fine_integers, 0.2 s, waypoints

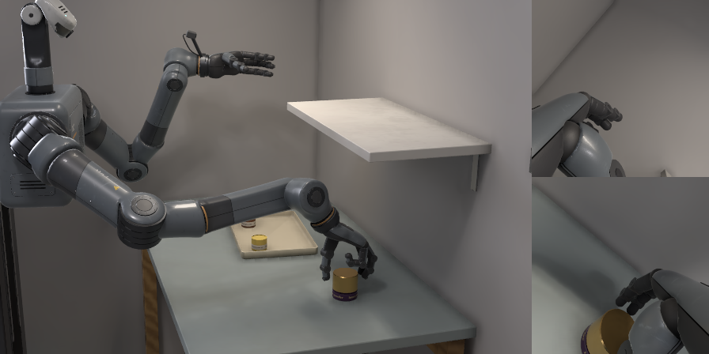R 738 -267 59, -2 0 -100, 98 20 -2, 72, tips 17 2 123, 28 91 125, 6 91 125, -13 41 66. L 584 235 454, 76 -64 -11, -65 -76 -5, 96, tips 17 13 122, 29 -106 124, 6 -107 125, -18 -107 121. Camera 404 -1861 754, 9 96 -28, 100 -10 0
73846,-26710,5858,-19793,-24235,247,7217,1687,223,12348,2761,9101,12468,560,9079,12460,-1314,4055,6630,58382,23534,45400,19279,-7520,17537,9600,1683,1264,12196,2905,-10594,12350,560,-10686,12460,-1799,-10704,12098

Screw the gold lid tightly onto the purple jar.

73876,-26705,5937,-15070,-27484,91,6982,1687,523,12348,2761,9001,12468,560,9060,12460,-1338,4093,6591,58414,23589,45359,19299,-7495,17547,9600,1683,1263,12196,2905,-10594,12350,560,-10686,12460,-1800,-10705,12098
